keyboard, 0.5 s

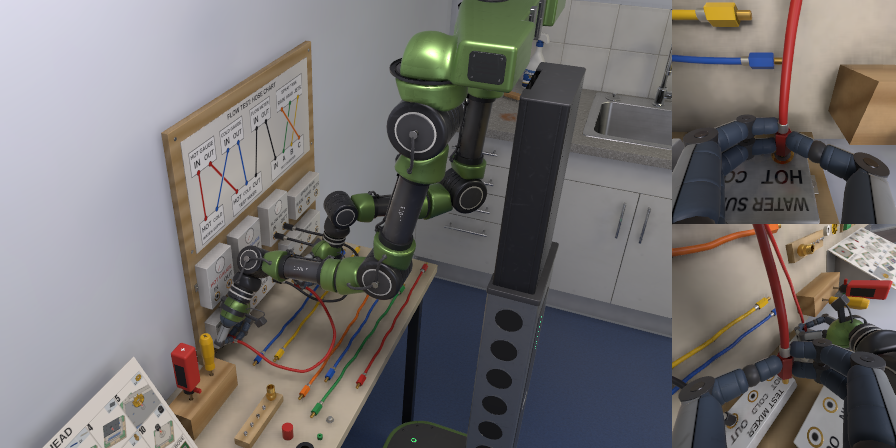R -101 1091 1393, -60 66 -45, -41 -74 -53, 7, tips 0 -10 125, 12 13 131, -12 14 131. L -276 1189 1298, -17 98 8, -49 -2 -87, 6, tips 0 10 125, 12 -13 131, -12 -13 131. Base. Camera 2106, 0 54 84, 100 1 0

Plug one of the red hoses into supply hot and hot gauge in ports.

R> d1 x7 L> d4 s3 x6
